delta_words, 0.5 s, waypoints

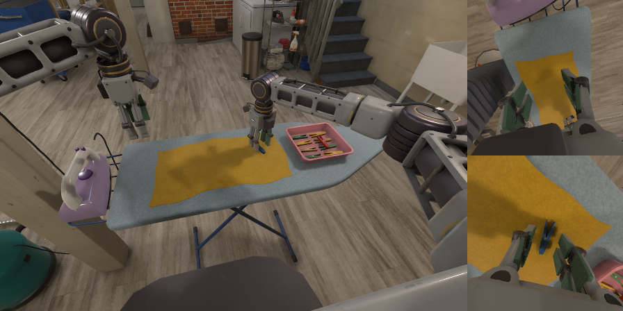R 104 527 598, 1 100 -1, 85 0 53, 45. L -262 336 454, 0 100 1, -26 -1 96, 69. Camera 1445, 0 71 70, 100 0 0

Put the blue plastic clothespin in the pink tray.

R down 16 tipaway 0 close 14 L right 0 tipaway 0
